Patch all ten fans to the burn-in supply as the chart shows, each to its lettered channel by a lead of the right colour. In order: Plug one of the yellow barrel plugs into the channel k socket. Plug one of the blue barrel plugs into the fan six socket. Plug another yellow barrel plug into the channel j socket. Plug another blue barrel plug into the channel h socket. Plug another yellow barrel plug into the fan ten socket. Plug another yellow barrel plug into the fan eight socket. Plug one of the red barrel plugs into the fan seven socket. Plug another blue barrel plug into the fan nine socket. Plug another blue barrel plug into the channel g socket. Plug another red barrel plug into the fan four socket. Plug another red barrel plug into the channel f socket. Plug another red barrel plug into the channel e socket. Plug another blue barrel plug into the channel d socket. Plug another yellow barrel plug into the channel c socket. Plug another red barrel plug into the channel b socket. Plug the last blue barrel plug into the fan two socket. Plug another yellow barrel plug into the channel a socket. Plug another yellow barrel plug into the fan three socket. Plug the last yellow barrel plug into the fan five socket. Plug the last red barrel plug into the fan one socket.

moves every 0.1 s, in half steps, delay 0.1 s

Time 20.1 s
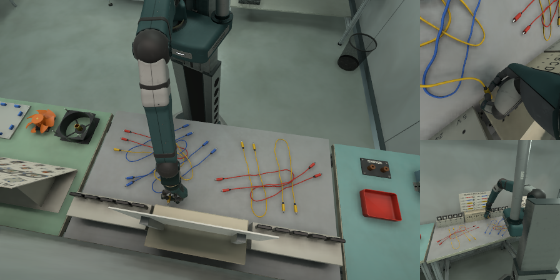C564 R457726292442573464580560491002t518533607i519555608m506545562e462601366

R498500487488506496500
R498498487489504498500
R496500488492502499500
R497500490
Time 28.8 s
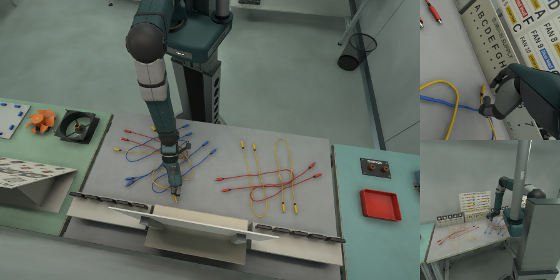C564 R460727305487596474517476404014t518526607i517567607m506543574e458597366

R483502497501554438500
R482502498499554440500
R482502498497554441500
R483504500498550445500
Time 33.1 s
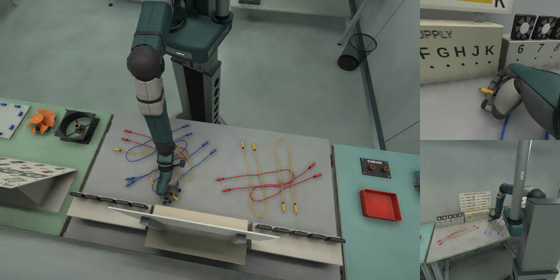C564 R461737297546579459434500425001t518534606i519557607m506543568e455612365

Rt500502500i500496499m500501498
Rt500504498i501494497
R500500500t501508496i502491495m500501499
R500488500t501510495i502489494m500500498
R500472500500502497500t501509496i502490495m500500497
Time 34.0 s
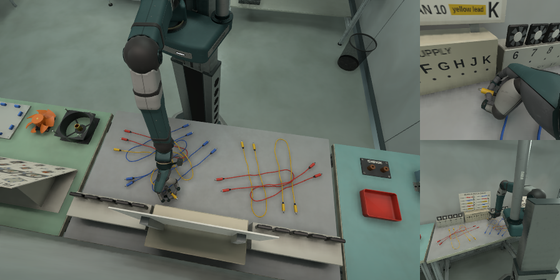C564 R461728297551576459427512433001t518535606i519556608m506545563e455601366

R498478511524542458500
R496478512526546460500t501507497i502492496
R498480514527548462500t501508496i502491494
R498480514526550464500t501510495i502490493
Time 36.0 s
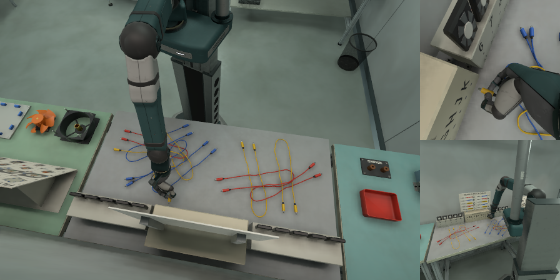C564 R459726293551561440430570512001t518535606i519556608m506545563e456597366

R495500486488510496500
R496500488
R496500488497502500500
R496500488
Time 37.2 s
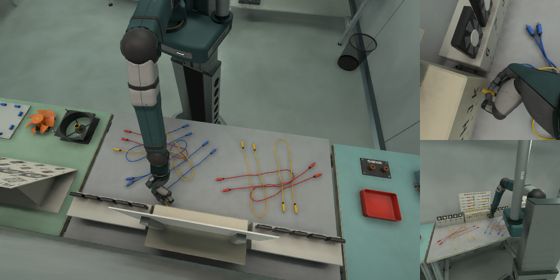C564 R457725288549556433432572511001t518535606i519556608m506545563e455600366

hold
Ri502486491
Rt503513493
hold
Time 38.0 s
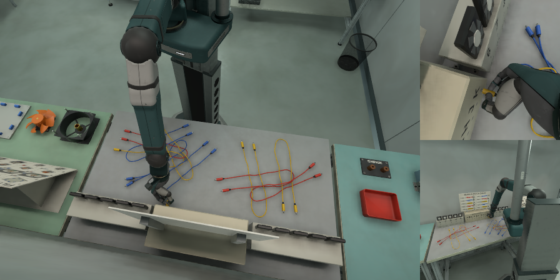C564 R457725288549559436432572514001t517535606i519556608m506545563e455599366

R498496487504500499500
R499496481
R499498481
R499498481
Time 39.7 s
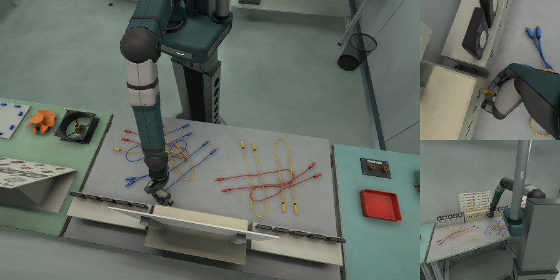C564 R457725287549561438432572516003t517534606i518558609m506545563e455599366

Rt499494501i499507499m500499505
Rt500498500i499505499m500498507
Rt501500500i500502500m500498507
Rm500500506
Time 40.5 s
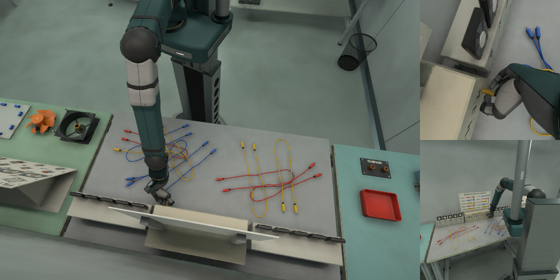C564 R457725287549561438432572516008t517530607i518564608m506543574e455599366

R490484524t499494500i499506500
R488476535500502500500t497483504i497517503
R487472541500500500500t498483511i497524515
R487466544497490507500t499480516i499516515
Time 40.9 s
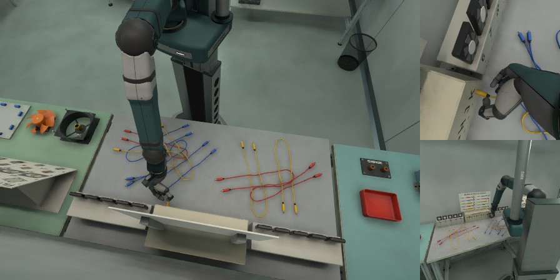C564 R455720294548561437432571517030t515517612i515580615m506543574e454592368

R482466544496476512500t500488512
R469476536495458523500i501502502
R459488529493444535500
R452496526493436542500t500499500
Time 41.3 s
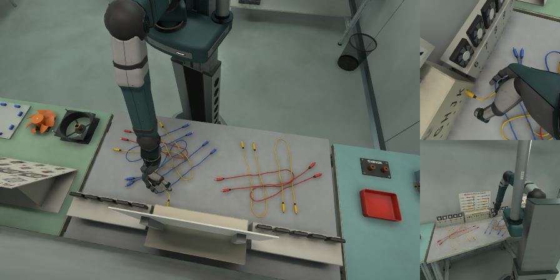C564 R450715301553566447421561497046t515505624i516588624m506543574e451585370

R449498529493432546500
R450498530493432549500
R452500529494434551500
R455504530497434551500
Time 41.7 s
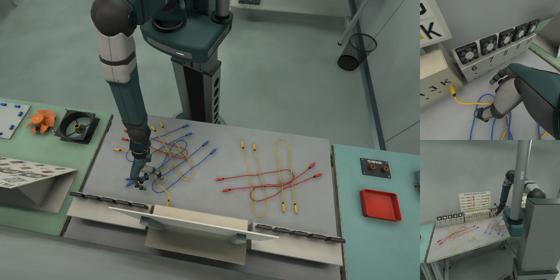C564 R438715309546584472419527447047t515504623i516589624m506543574e442582372

R456506528499434554500
R456506528500436556500
R459506532500438556500
R459508532503440557500
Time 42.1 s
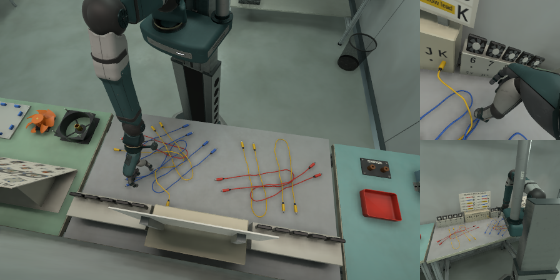C564 R427717316517598488448498414047t515504623i516589624m506543574e437582374

R460512530504440558500
R460514530505442560500
R461516532505444560500
R465516530506450557500
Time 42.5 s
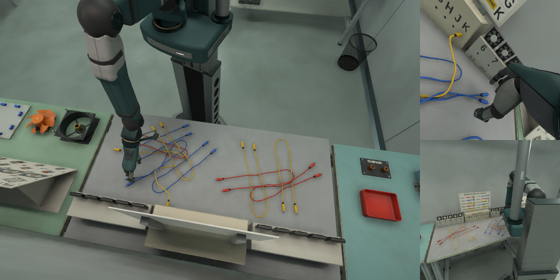C564 R418719322482598491487488401047t515504623i516589624m506543574e434584374

R468516527507458551500
R472514522506466543500
R478512518504474534500
R483508514504480527500
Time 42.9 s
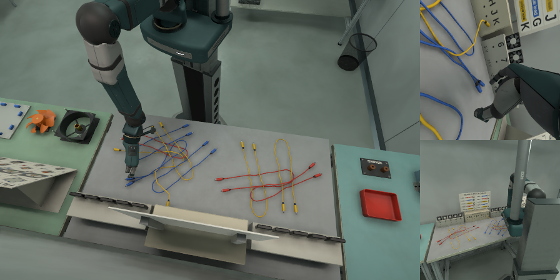C564 R411722327452586485520494402047t515504623i516589624m506543574e431588373

R485508510504486519500
R490506507502492513500
R493502505501494509500
hold
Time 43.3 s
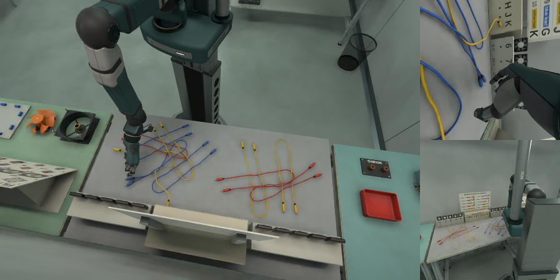C564 R408723329442579481531500405047t515504623i516589624m506543574e429591373

hold
R500500500
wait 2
R500510490
R499522481
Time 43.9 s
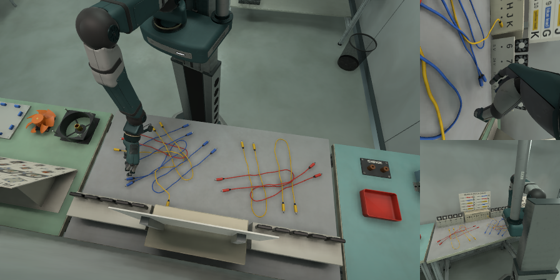C564 R408724328442579481531500405047t515504623i516589624m506543574e429592373

R499528481500500500500
R500528486
R500524493500500500500
R500518497
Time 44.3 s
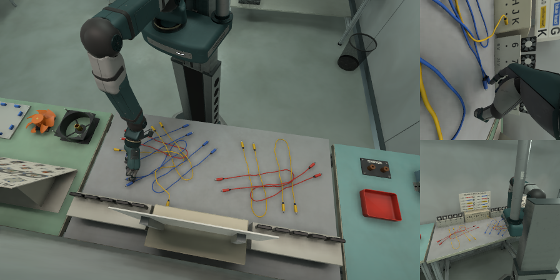C564 R407730325442579481532500405047t515504623i516589624m506543574e429598371

R499514506
R497510510
R496504515500502500500
R494502519500504500500
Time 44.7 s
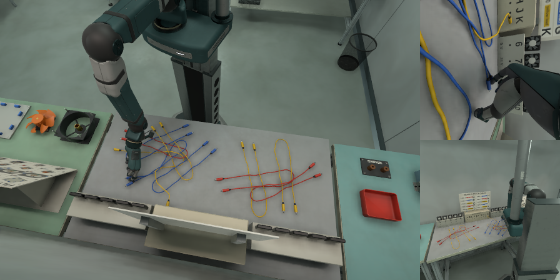C564 R407732327442579481531500405048t515504623i515589624m506543574e429600371

R492500520
R494498519500502500500t500502498i500496496
R495486513500502500500t501508492i501488484
R496476505t500512484i500489485
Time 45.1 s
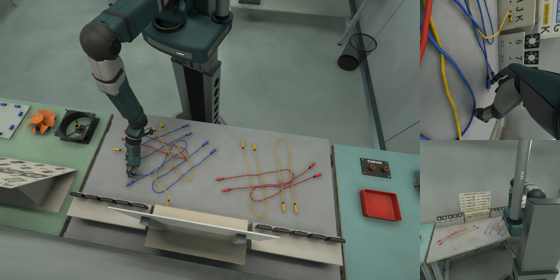C564 R406731331442579482529500404041t516507621i516583618m506543574e427599372

R500476490t500511485i500491489
R503484480500498500500t500509491i501491497
R504492478t501509497i501494499
R503496483500498500500t501505499i501495500
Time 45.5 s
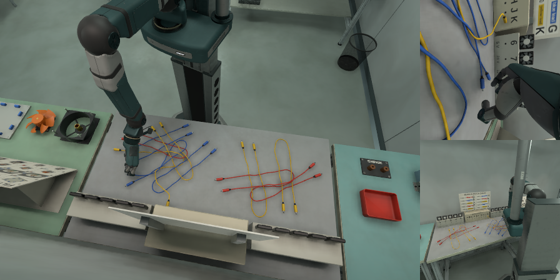C564 R406727328442579482530500405023t516519607i517572608m506543574e428596372

R503500493
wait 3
Rt500499500
Ri500496499
Rt500501500i499500500
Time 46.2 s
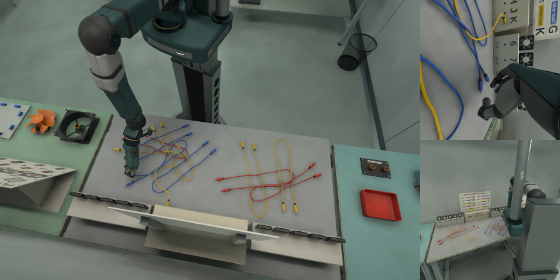C564 R407727327442579481530500405018t517522606i517567607m506543574e429595372

Rt500503499i500497499
R500500497t500503500i500501500
R502510489500500497500i500501500
R503522480503502493500
R505530479
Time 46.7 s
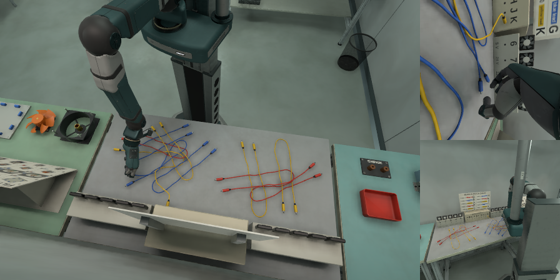C564 R407729325443580482530500405015t517525606i517568607m506543574e429597372

R504534485502500496500
R503528493
R502518496
R502508499
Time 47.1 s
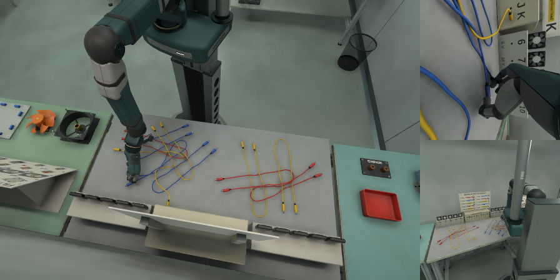C564 R407735323445582483530500404015t517526606i517568607m506543574e430603371

hold
hold
Rt501505500i501496500
hold
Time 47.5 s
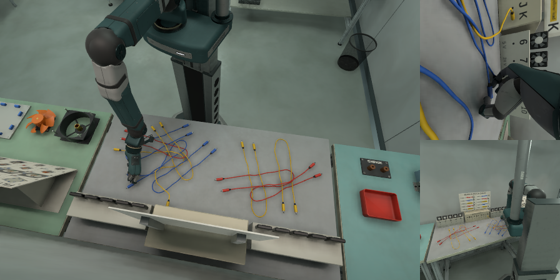C564 R408736323445582483530500405015t517526606i517568607m506543574e430603370

Ri500496500
Rt500502500i500496500
Ri500496500
Rt500497500i501496500
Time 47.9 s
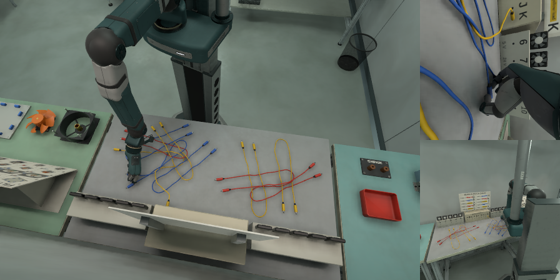C564 R408736322445582483530500405007t518531606i518563607m506543574e430603370

Ri501496500
Ri501496500
Ri500496500
Ri500496500
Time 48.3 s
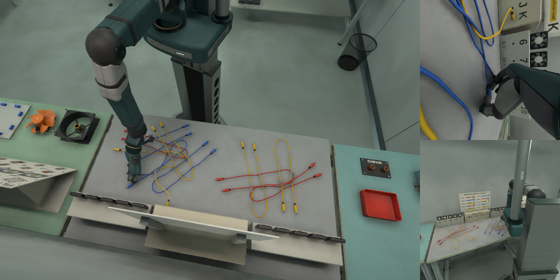C564 R408736322445582483530500405008t518528606i519558607m506543574e430603370

Ri500496501
Ri501496500
Ri501496500
Rt500502499i500499499
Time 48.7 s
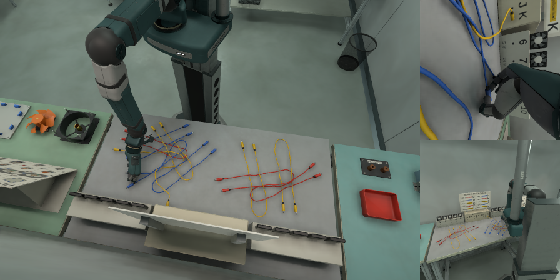C564 R408736322445582483530500405006t518528606i519555608m506543574e430603371

Rt500505499i500499499m500500498
Rt500507498i500497498m500500497
Rt500503499i500498499m500500497
Rt500500499i500498499m500500497
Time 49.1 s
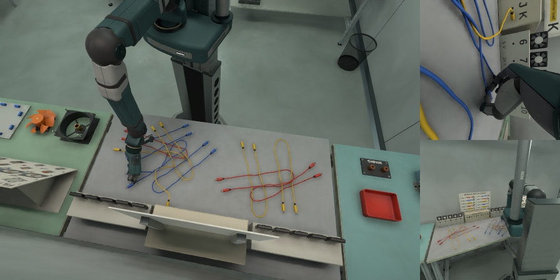C564 R408736323445582483530500404003t518531606i519554607m506543572e430603371

Rt500500498m500500497
Rt500499499i500499499m500500497
Ri500499500m500500497
Rt500502499i500497499
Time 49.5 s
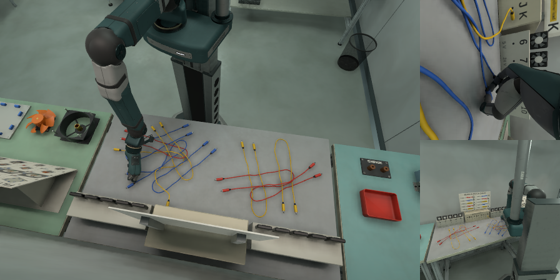C564 R408736323445582483530500404004t517530606i519554607m507543568e430603370

Rt501505498i501495498m500501498
R500492500m500501498
R500478500t500506497i501494497m500500497
R507464495505494504500t500505497i501493497m500501497
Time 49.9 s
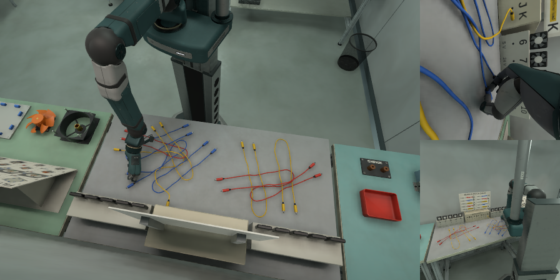C564 R408735323445582483530500405003t518531607i519554608m507544566e430602371

R521456488513482508500
R535458480523470515500
R548464474531458520500
R556470468538450522500t499505496i502491495
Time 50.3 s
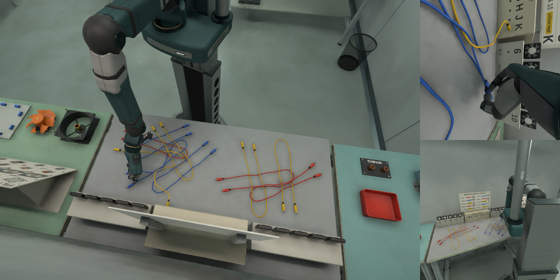C564 R413726319441579484545515412003t519533607i519555608m507545563e436591371

R559476466538446522500t499506495i502490494
R559478466537444521500t499508494i502488493
R560482467535442519500t500509494i502487492
R559486468533442519500t500511493i502486491
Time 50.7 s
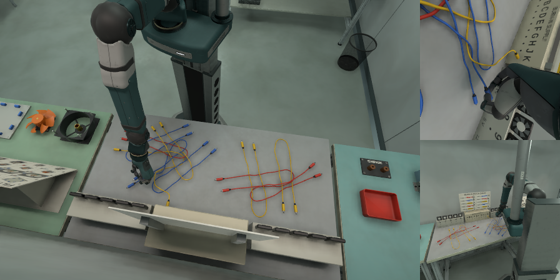C564 R425720312435573479570545445002t518533607i520555609m507545563e445586370

R556488468530444515500t501512492i502485489
R547498462526452513500
R532516455520466508500
R516528457512480504500i503485490
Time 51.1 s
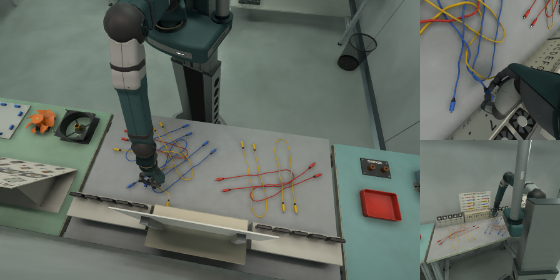C564 R436719304437572469578562486002t518533607i519555608m507545563e451590368

R505528462
R500522473500498500500
R498514484t501515491i504483490
R499508491t501514492i503484491
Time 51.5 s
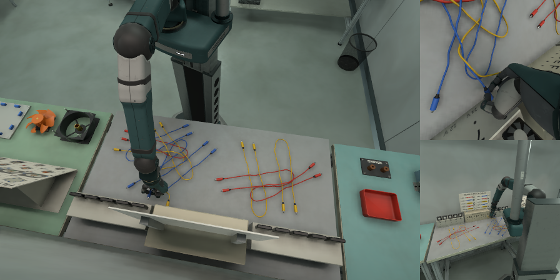C564 R437725296438572468577563493002t519533607i519555608m507545563e452599366

R499504496t500509494i502488493m500500499
Rt500507495i502490495
Rt500508495
Ri500490494
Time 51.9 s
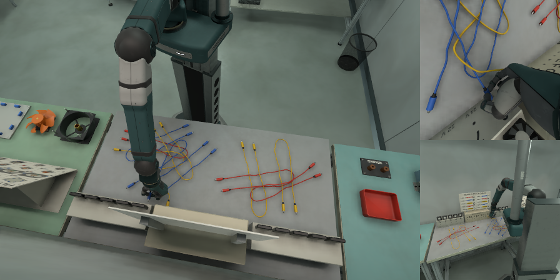C564 R436726296438572468577563493002t518533608i520554609m507545562e452600366

Rm500500501
hold
hold
hold
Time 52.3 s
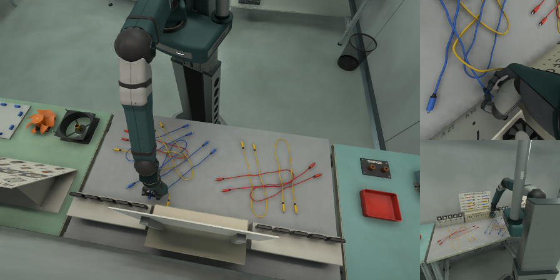C564 R436726296438572468577563492001t518533607i522554609m507545563e452600366

hold
hold
hold
hold
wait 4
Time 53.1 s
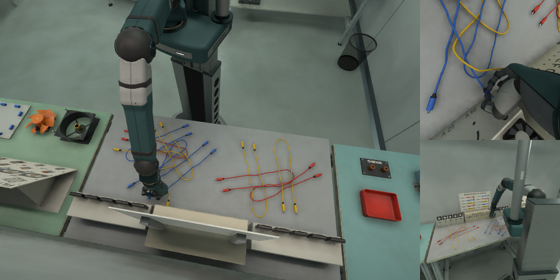C564 R436726296438572468577563492001t518533607i522554609m507545563e452600366

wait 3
R500500493497506500500
R499498488493510497500
R498498487492512496500
R499500488493512497500
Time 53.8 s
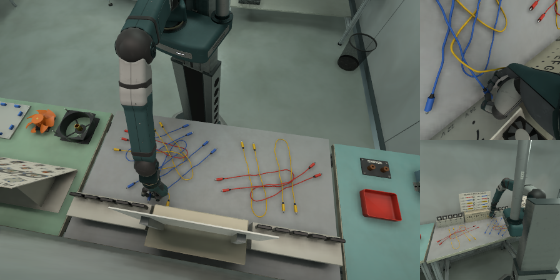C564 R436725294438572469578561487001t518533607i522554609m507545563e452600366

R501500487496508498500
R500500486497502500500
R498498487
R497498485t500508495i499489493
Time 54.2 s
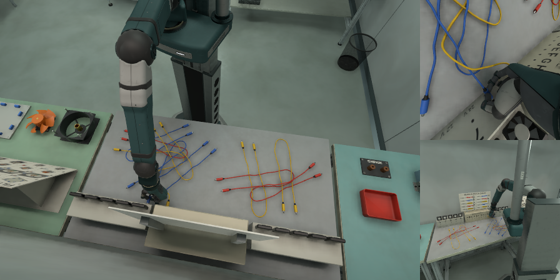C564 R436726292437572470578560481001t518533607i522554609m507545563e451602366

R497498482t500510494i499488492
R497498482t500512493i500486491
R498496487t499513493i501485490
Rt499515491i502483488
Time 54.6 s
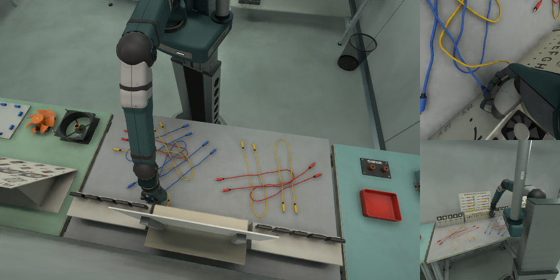C564 R436726290437572470578560482002t520533607i520554610m507545563e451603366

Rt499516490i503482487
hold
hold
hold
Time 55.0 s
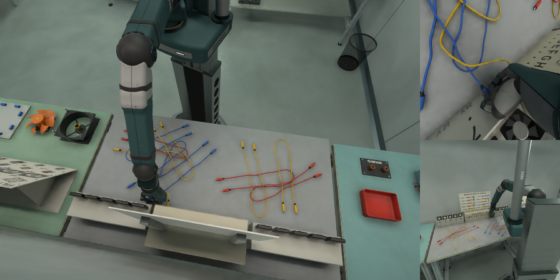C564 R436725289437572470578560481002t519533608i519554610m507545563e451603366

R500498507
R502498516
R503498522
R503498518t499512493i503485490m500500499
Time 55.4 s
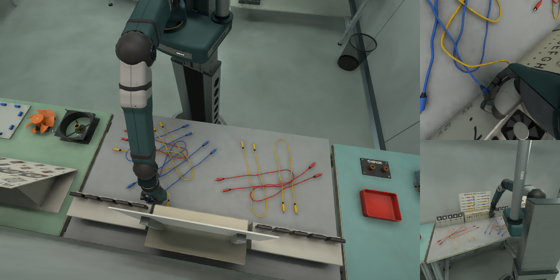C564 R436725291437572469578560481002t519533608i519554610m507545563e451602366

R503500510t498508495i502489493
hold
hold
hold
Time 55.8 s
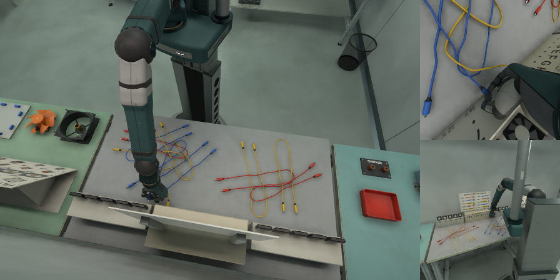C564 R437725293437572469578560481002t517533608i518554610m507545562e452600366

hold
R501498512
R502494523
R500494532496506498500
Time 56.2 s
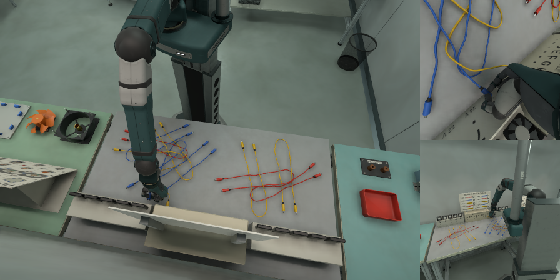C564 R437725294437572469578560481002t517533608i518554610m507545562e452599366

R496494532492514496500
R486498525484526492500
R478502518475538486500t499509495i503487491m500500501
R470506516467550481500t499508495
